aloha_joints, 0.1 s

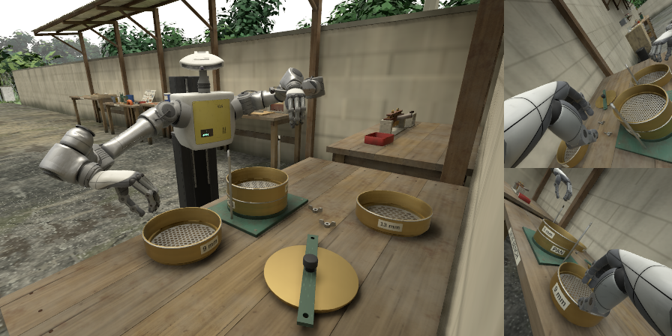R joints 26 64 8 79 109 -77 -50, 647 -523 94, 28 35 -89, 57 69 45, 28, tips 15 29 134, 25 73 135, 6 73 136, -11 74 131. L joints 90 60 -72 120 54 -48 60, 663 23 264, 31 -23 -92, -71 59 -38, 27, tips 15 -29 134, 24 -73 135, 6 -72 135, -12 -73 131. Torso joints 554. Base. Camera 1340 -701 424, -75 58 -32, 62 78 -2
[1.578, 1.054, -1.261, 2.097, 0.944, -0.830, 1.040, 0.26, 0.015, -0.029, 0.134, 0.024, -0.073, 0.135, 0.006, -0.072, 0.135, -0.012, -0.073, 0.131, 0.456, 1.116, 0.146, 1.381, 1.909, -1.337, -0.875, 0.27, 0.015, 0.029, 0.134, 0.025, 0.073, 0.135, 0.006, 0.073, 0.136, -0.011, 0.074, 0.131, 0.554, 0.000, 0.000, 0.000]

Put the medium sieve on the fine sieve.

[1.618, 1.145, -1.289, 2.039, 1.171, -0.758, 0.831, 0.27, 0.015, -0.029, 0.134, 0.024, -0.073, 0.135, 0.006, -0.073, 0.135, -0.012, -0.073, 0.131, 0.455, 1.117, 0.146, 1.382, 1.908, -1.336, -0.875, 0.27, 0.015, 0.028, 0.135, 0.025, 0.073, 0.135, 0.006, 0.073, 0.136, -0.011, 0.074, 0.131, 0.555, 0.000, 0.000, 0.000]
